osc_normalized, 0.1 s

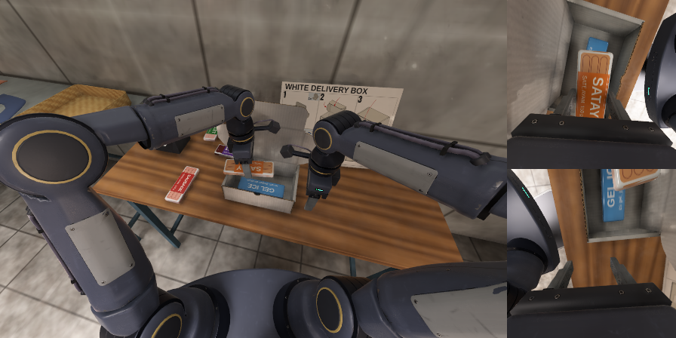R 322 -179 130, 1 0 -100, 95 -30 1, 71. L 435 -12 129, -2 -13 -99, -99 13 0, 58. Base. Head -3 50. Camera 49 -5 579, 64 -3 -77, -5 -100 0

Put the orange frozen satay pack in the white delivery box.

[0.000, -0.002, 0.000, 0.000, 0.000, 0.000, -0.28, -0.006, -0.051, -0.104, 0.005, -0.001, -0.044, 0.09, 0.000, 0.000, 0.000, 0.000, 0.000]
